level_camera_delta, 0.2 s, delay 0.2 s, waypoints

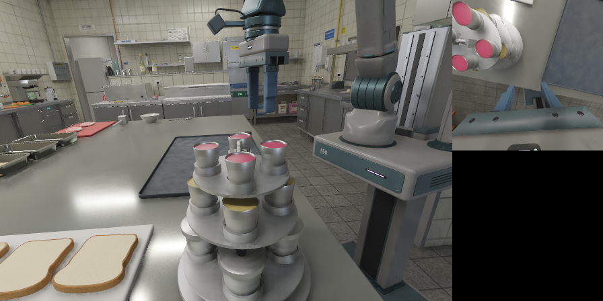R 68 63 451, 0 100 -1, -35 1 94, 54. Camera 1170, -2 33 94, 100 5 0

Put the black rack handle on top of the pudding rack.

R500530600500499500500
